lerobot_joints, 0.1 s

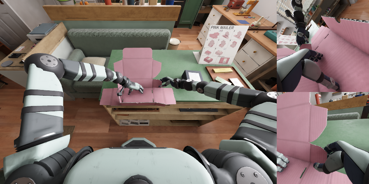R joints 97 57 52 99 1 -7 -23, 540 -159 894, -6 82 -58, 99 -2 -14, 28, tips 13 20 104, 17 61 105, 3 59 105, -10 60 102. L joints 111 19 38 96 3 -17 -88, 484 21 863, 3 -3 -100, -11 99 -4, 81, tips 13 10 103, 17 -89 104, 4 -88 106, -10 -90 102. Torso joints 722. Base. Head 0 57. Camera 120 1 1442, 54 0 -84, 0 -100 0
{"right_j1.pos": 96.8, "right_j2.pos": 57.5, "right_j3.pos": 52.1, "right_j4.pos": 99.4, "right_j5.pos": 0.9, "right_j6.pos": -7.0, "right_j7.pos": -22.5, "right_grip.pos": 35, "right_thumb_x.pos": 12.7, "right_thumb_y.pos": 19.5, "right_thumb_z.pos": 104.3, "right_index_x.pos": 17.5, "right_index_y.pos": 61.1, "right_index_z.pos": 105.3, "right_middle_x.pos": 3.3, "right_middle_y.pos": 59.0, "right_middle_z.pos": 105.1, "right_ring_x.pos": -10.4, "right_ring_y.pos": 60.0, "right_ring_z.pos": 102.3, "left_j1.pos": 111.0, "left_j2.pos": 19.4, "left_j3.pos": 38.2, "left_j4.pos": 96.2, "left_j5.pos": 3.3, "left_j6.pos": -16.8, "left_j7.pos": -88.2, "left_grip.pos": 100, "left_thumb_x.pos": 12.6, "left_thumb_y.pos": 10.4, "left_thumb_z.pos": 103.3, "left_index_x.pos": 17.4, "left_index_y.pos": -89.0, "left_index_z.pos": 104.3, "left_middle_x.pos": 3.6, "left_middle_y.pos": -88.5, "left_middle_z.pos": 106.0, "left_ring_x.pos": -10.3, "left_ring_y.pos": -89.7, "left_ring_z.pos": 102.4, "t1.pos": 722.0, "forward.pos": 0.0, "left.pos": 0.0, "turn_left.pos": 0.0, "pan.pos": -0.1, "tilt.pos": 57.3}

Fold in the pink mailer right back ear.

{"right_j1.pos": 96.4, "right_j2.pos": 60.7, "right_j3.pos": 51.7, "right_j4.pos": 102.4, "right_j5.pos": -0.9, "right_j6.pos": -12.4, "right_j7.pos": -21.4, "right_grip.pos": 33, "right_thumb_x.pos": 12.7, "right_thumb_y.pos": 19.1, "right_thumb_z.pos": 104.1, "right_index_x.pos": 17.4, "right_index_y.pos": 59.6, "right_index_z.pos": 105.1, "right_middle_x.pos": 3.3, "right_middle_y.pos": 59.6, "right_middle_z.pos": 105.9, "right_ring_x.pos": -10.4, "right_ring_y.pos": 59.6, "right_ring_z.pos": 102.3, "left_j1.pos": 109.9, "left_j2.pos": 17.7, "left_j3.pos": 37.8, "left_j4.pos": 94.8, "left_j5.pos": 4.6, "left_j6.pos": -17.2, "left_j7.pos": -87.6, "left_grip.pos": 99, "left_thumb_x.pos": 13.5, "left_thumb_y.pos": 9.7, "left_thumb_z.pos": 103.7, "left_index_x.pos": 17.4, "left_index_y.pos": -88.4, "left_index_z.pos": 104.3, "left_middle_x.pos": 1.9, "left_middle_y.pos": -94.4, "left_middle_z.pos": 106.5, "left_ring_x.pos": -10.3, "left_ring_y.pos": -89.6, "left_ring_z.pos": 102.5, "t1.pos": 721.1, "forward.pos": -0.1, "left.pos": 0.0, "turn_left.pos": 0.0, "pan.pos": -0.1, "tilt.pos": 57.2}
